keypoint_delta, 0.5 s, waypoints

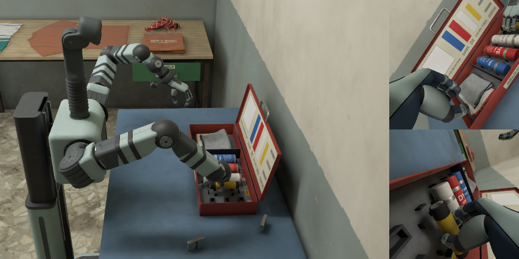R 139 1089 1395, 26 95 17, -11 -14 98, 21, tips 12 21 104, 18 54 105, 3 55 105, -10 54 102. L -29 907 1709, 9 100 -1, -99 9 9, 23, tips 13 -21 104, 18 -57 105, 3 -57 105, -11 -57 103. Base. Camera 1132, 1 52 86, 100 -3 0

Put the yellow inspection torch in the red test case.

R500508500498498514502502486t500524492i500487496m500491497r500495498 L500500500496500500505500499t500500500i500499500m500500500r500500500 B500500500
